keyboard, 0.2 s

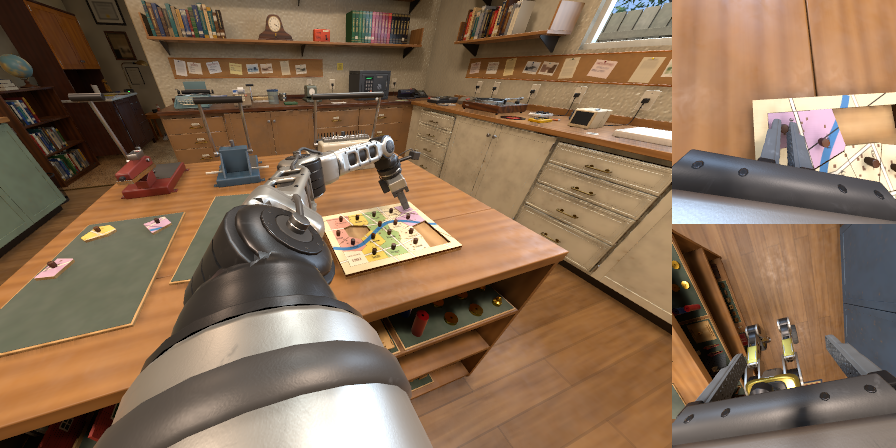R 300 74 -152, 0 100 0, 31 0 -95, 110. L 226 366 641, 49 87 2, 3 0 -100, 10. Base. Head 72 35. Camera 405, 0 57 82, 100 0 0

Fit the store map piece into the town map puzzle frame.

L> f2 x10
